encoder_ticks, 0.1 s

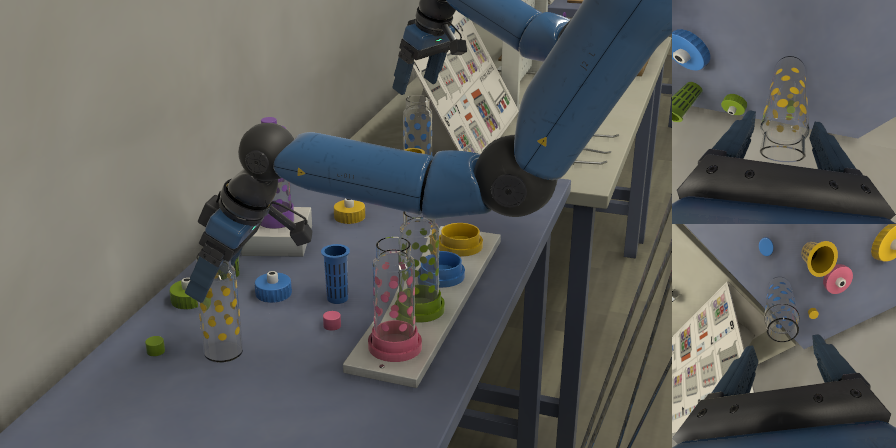R joints 25 26 83 0 -88 0, 606 -461 197, 31 -15 -94, 43 90 0, 77. L joints 4 21 76 0 -69 0, 664 257 128, 46 3 -89, -6 100 0, 77. Torso joints 768. Base. Camera 2 1284 793, 37 -82 -44, -92 -39 -4
2331,2341,2989,2045,1042,2051,77,2095,2284,2912,2050,1259,2043,77,768,0,0,2048

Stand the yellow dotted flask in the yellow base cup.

2331,2341,2990,2045,1042,2051,77,2095,2282,2895,2050,1282,2043,77,768,0,0,2048
